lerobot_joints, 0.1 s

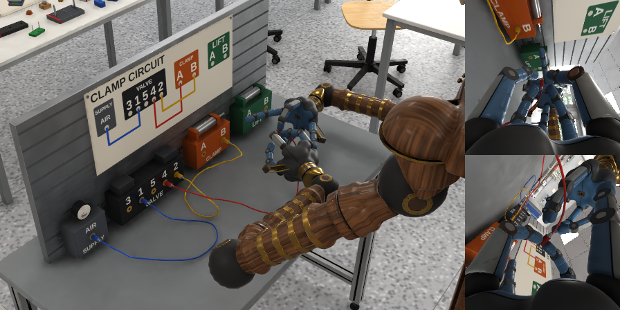R joints 59 42 -73 69 -50 86 85, 682 -199 134, -1 100 0, 0 0 100, 7, tips 0 -13 162, 128 0 171, 0 14 162, -116 0 177. L joints 33 52 -118 114 -42 -63 -51, 646 -148 146, 87 -48 -9, 35 48 80, 31, tips 0 25 179, 25 0 179, 0 -25 179, -25 0 179. Torso joints 400. Base. Camera -217 1160 1286, 50 -62 -61, -78 -63 0
{"right_j1.pos": 59.3, "right_j2.pos": 41.9, "right_j3.pos": -73.0, "right_j4.pos": 69.3, "right_j5.pos": -49.8, "right_j6.pos": 86.1, "right_j7.pos": 85.4, "right_grip.pos": 4, "right_thumb_x.pos": 0.0, "right_thumb_y.pos": -13.1, "right_thumb_z.pos": 162.3, "right_index_x.pos": 128.4, "right_index_y.pos": 0.5, "right_index_z.pos": 171.5, "right_middle_x.pos": 0.2, "right_middle_y.pos": 13.9, "right_middle_z.pos": 162.0, "right_ring_x.pos": -115.6, "right_ring_y.pos": 0.5, "right_ring_z.pos": 177.1, "left_j1.pos": 33.5, "left_j2.pos": 52.0, "left_j3.pos": -117.6, "left_j4.pos": 114.3, "left_j5.pos": -42.1, "left_j6.pos": -63.4, "left_j7.pos": -51.1, "left_grip.pos": 16, "left_thumb_x.pos": 0.0, "left_thumb_y.pos": 24.9, "left_thumb_z.pos": 179.0, "left_index_x.pos": 24.9, "left_index_y.pos": -0.2, "left_index_z.pos": 178.8, "left_middle_x.pos": 0.0, "left_middle_y.pos": -25.3, "left_middle_z.pos": 179.0, "left_ring_x.pos": -24.8, "left_ring_y.pos": -0.2, "left_ring_z.pos": 178.8, "t1.pos": 399.6, "forward.pos": 0.0, "left.pos": 0.0, "turn_left.pos": 0.0}

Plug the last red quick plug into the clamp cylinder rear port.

{"right_j1.pos": 59.3, "right_j2.pos": 41.9, "right_j3.pos": -73.0, "right_j4.pos": 69.3, "right_j5.pos": -49.8, "right_j6.pos": 86.1, "right_j7.pos": 85.4, "right_grip.pos": 0, "right_thumb_x.pos": 0.0, "right_thumb_y.pos": -8.6, "right_thumb_z.pos": 159.3, "right_index_x.pos": 128.4, "right_index_y.pos": 0.4, "right_index_z.pos": 171.5, "right_middle_x.pos": 0.2, "right_middle_y.pos": 7.1, "right_middle_z.pos": 156.7, "right_ring_x.pos": -115.3, "right_ring_y.pos": 0.5, "right_ring_z.pos": 177.2, "left_j1.pos": 31.8, "left_j2.pos": 51.3, "left_j3.pos": -116.5, "left_j4.pos": 112.9, "left_j5.pos": -42.1, "left_j6.pos": -63.4, "left_j7.pos": -51.2, "left_grip.pos": 16, "left_thumb_x.pos": 0.0, "left_thumb_y.pos": 24.8, "left_thumb_z.pos": 179.0, "left_index_x.pos": 24.7, "left_index_y.pos": -0.3, "left_index_z.pos": 179.0, "left_middle_x.pos": -0.1, "left_middle_y.pos": -25.6, "left_middle_z.pos": 179.2, "left_ring_x.pos": -24.5, "left_ring_y.pos": -0.3, "left_ring_z.pos": 178.7, "t1.pos": 399.5, "forward.pos": 0.0, "left.pos": 0.0, "turn_left.pos": 0.0}
